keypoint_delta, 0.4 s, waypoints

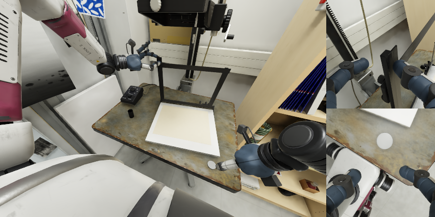R 226 396 154, -16 95 25, 97 11 21, 48, tips 0 -34 145, 23 102 129, 0 32 147, -23 99 132. L -35 176 571, 91 6 41, 36 40 -84, 30, tips 0 25 145, 23 -101 131, 0 -23 146, -23 -101 131. Camera 510, 0 66 75, 100 0 0

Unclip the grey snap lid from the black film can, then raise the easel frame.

R500500500496500499505500501t500500500i500500500m500500500r500503497 L516492557500510498496509506t500501501i500497497m500499500r500497497
